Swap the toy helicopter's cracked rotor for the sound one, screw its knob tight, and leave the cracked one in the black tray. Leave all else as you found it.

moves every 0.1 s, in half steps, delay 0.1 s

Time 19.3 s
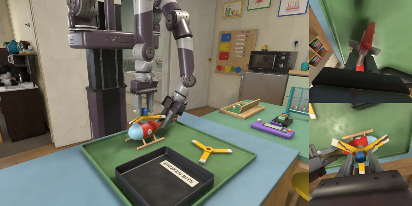C517 R491560421500600500416500445042e483433426 L508582437450585482562521425023e526468470

R498498502500514500500
hold
hold
hold
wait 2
R496500504
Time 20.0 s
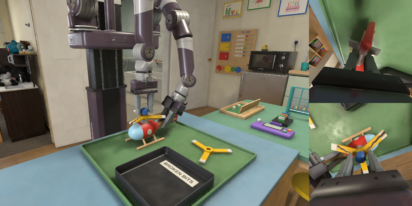C517 R491560421500600500410500455042e483433425 L508582437450585482562521424023e526468470

hold
hold
hold
R498498502500500500460
R498498502500500500460
R498500502500500500462
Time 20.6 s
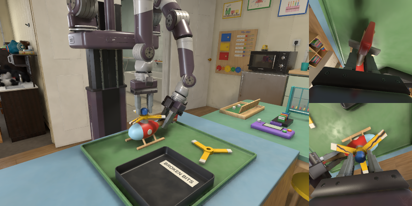C517 R491560421500600500411500455027e483433425 L508582437450585482562521425023e526468470

hold
R498500502500478500500
R498500502500438498500
R498500502500404498500
R496500502500388500500
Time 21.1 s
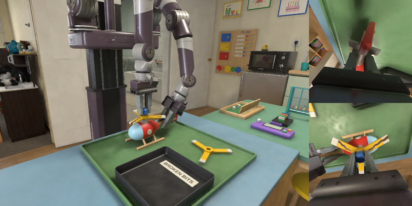C517 R491560421500600500427500432027e483433425 L508582437450585482562521425023e526468470

R498500502500380500500
R498500502500378500500
R498500502500376498500
R498500502500376498500
R498500502500378500500
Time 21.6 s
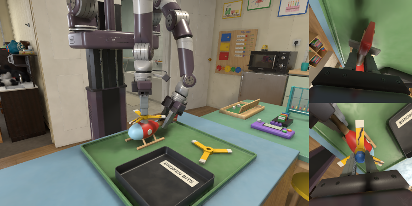C517 R491560421500600500538500408027e483433426 L508582437450585482562521425023e526468470

R498500502500378500500
R498500502500378500500
R498500502500378500500
R498500502500378500500
R498500504500378500500
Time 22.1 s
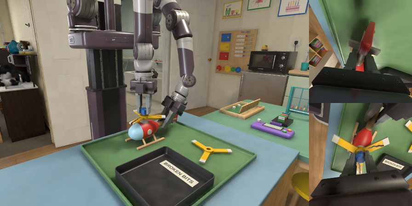C517 R491560421500600500598500483027e483433425 L508582437450585482562521425023e526468470

R498500504500378500500
R498500504500378500500
R498500504500378500500
R498500504500378500500
R498500504500378500500
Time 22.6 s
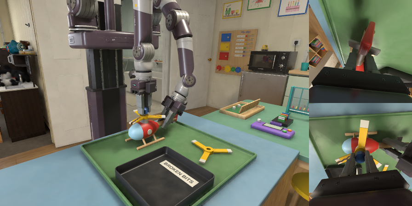C517 R491560421500600500559500581027e482433426 L508582437450585482562521424023e526468470

R496500504500378500500
R498500502500378500500
R498500502500378502500
R498500502500378500500
R496500502500378500500
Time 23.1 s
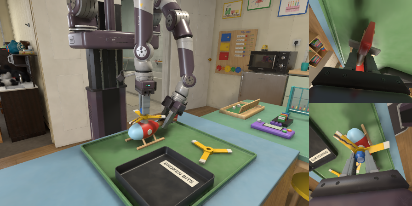C517 R491560421500600500453500588027e483433425 L508582437449584483562521424023e526468470

R496500502498378500500
R496500502498378500500
R496500502500378500500
R496500502500378500500
R496500502500378500500
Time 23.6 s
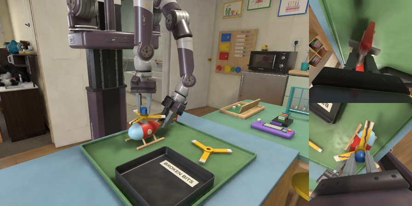C517 R491559421500600500401500485027e483433426 L508582437450585482562521425023e526468470

R496500502500378500500
R496500502500380500500
R496500502500378500500
R496500502500378500500
R498500500500378500500
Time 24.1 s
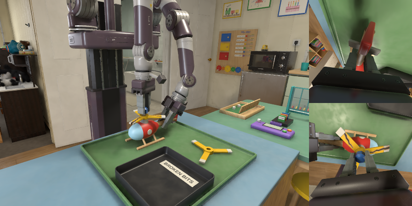C517 R491559421500600500470500404027e483432426 L508582437450585482562521425023e526468470

R498500500500380500500
R498500500500380500500
R498500502500378500500
R498500502500378500500
R498500502500382500500
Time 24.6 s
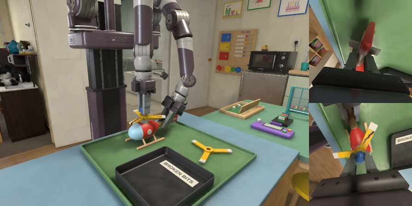C517 R491559421500600500573500431027e483432425 L508582437450585482562521425023e526468470

R498500502500392500500
R498498502500420500500
R498494502500460500500
R498490502
hold
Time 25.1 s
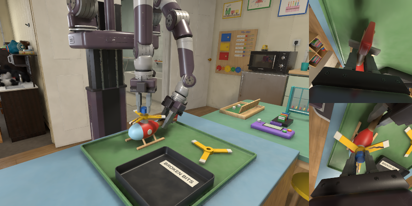C517 R491559421500600500599500483027e483432425 L508582437450585482562521425023e526468470

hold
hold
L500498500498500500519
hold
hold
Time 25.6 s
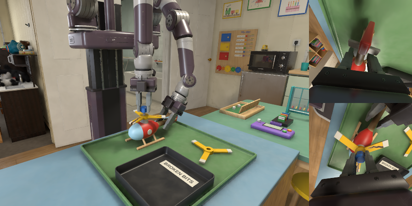C517 R491558421500600500598500483027e483431425 L509582437449584482562521424042e526468470

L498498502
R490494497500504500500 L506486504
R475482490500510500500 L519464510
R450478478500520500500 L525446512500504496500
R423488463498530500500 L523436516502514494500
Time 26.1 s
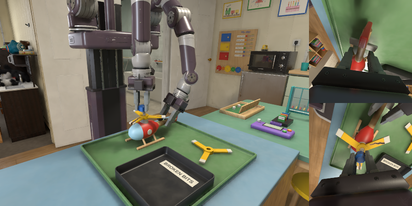C517 R488556419500600500598500478027e481430424 L511577438450585482562520424042e527465471

R405496456498536500500 L501440512505536486500
R400500453500538500500 L471454506508564477500
R400500451500540500500 L448468500506584470500
R400500451500540502500 L440472497503592468500
R402500454498538502500 L442472495493592465500
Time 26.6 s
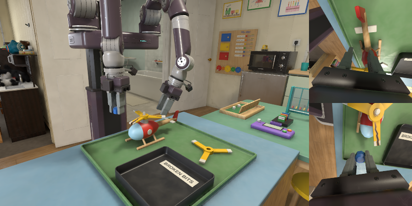C517 R462555405501600501583500444027e456428413 L505565439467594509514515402042e515448463

R401500456498538502500 L444472493481592462500
R403498456498540502500 L449474490475584466500
R403498456500540502500 L457478488472568470500
R413500461500534502500 L467482487470556471500
R432500470500528502500 L469482487470550473500
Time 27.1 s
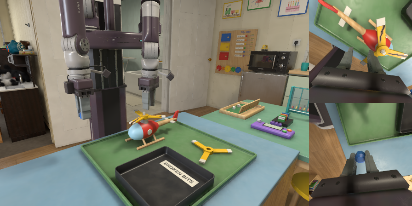C517 R438555392501600501560500420027e435428402 L494559436502600499450500414042e493437464

R457500482498518504500 L469482487472548474500
R480498494 L471482490470544473500
R496498502500502502500 L475484490470542473500
L479484492472540472500e472524572
L481494492476532476500e473518534
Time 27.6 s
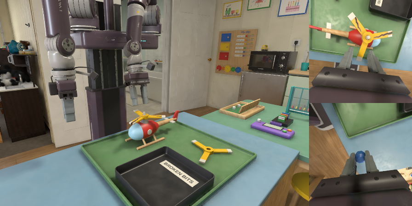C517 R432555390500600500553501415027e431428398 L487555433518594472421497438042e484439480

L483510493483522483500e477520508
Re500500498 L490518497491512491500e488522501
R500498502
L502500502
hold
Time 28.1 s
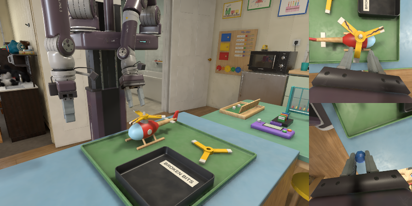C517 R432555389500600501553501415027e431428397 L484557431523589460413500450042e480443484

hold
hold
hold
R502498502 L504500504
hold
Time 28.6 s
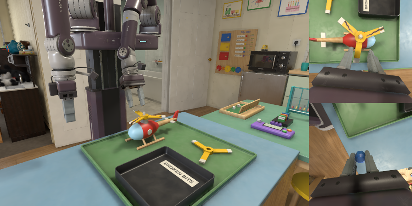C517 R432555389500600501553501415027e431428397 L484557431523589460413500450042e480443484

R502496502
hold
hold
L504514502
L510528503498502498500e499522488
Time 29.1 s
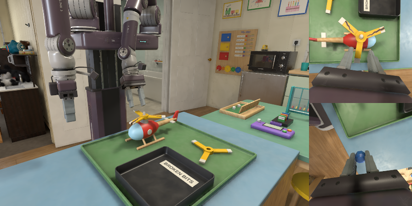C517 R432555389500600501553501415027e431428397 L484557431523589459413500450042e480444484

L508530505
L504526504500500500500
L500514504
L500504504
hold
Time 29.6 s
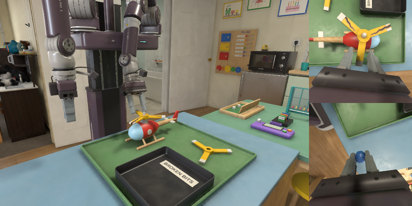C517 R432555389500600501553501415027e431428397 L486564431523588459413500450042e480449482

L500498502500500500460
L500498502500500500460
L500500502500500500471
hold
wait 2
L500474502e498472496
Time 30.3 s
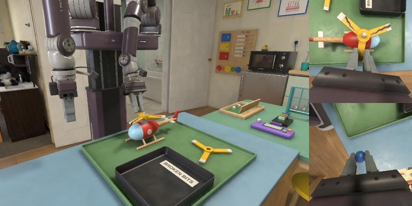C517 R432555389500600500553501415027e431428397 L485564431524588459413500450019e480449482

L502448498
L510438479500502500500
L520446454500504500500e513456469
L530460424500506500500e520474448
L538478401500508500500e526494434
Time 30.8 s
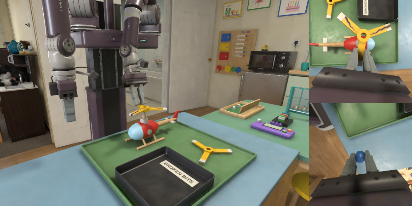C517 R432555389500600500553500415027e431428397 L487553427522588459412500452019e481439479

L543488389498510498500e530508428
L544486387498510498500e530510428
L541486395498510500500e530510430
L538488401496510500500e530512434
L536490409496508500500
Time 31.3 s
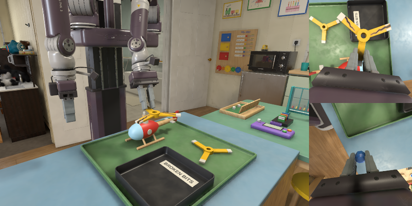C517 R433555389500600500553501415027e431428397 L498550399519589459409501459019e489439460

L531490416498506500500
L528492424498506500500
L526496434496506500500
L518508455496506500500
L508516475
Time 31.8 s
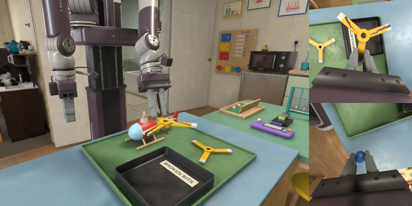C517 R432555389500600501553501415027e431428398 L506549376516589457406500465019e496447449

L503514490
hold
hold
hold
hold
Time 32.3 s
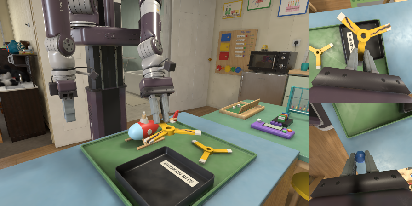C517 R432555389500600501553501415027e431428397 L507551374516588456406500466019e496451448

hold
L500496504
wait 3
R502502504 L500502504
R502514504e498518504 L500512504e500518500
R500530504e498534504 L500528504e500534500
R500544502e498546502 L500544504e500548500
R500550502e498554500 L500550504e500554500
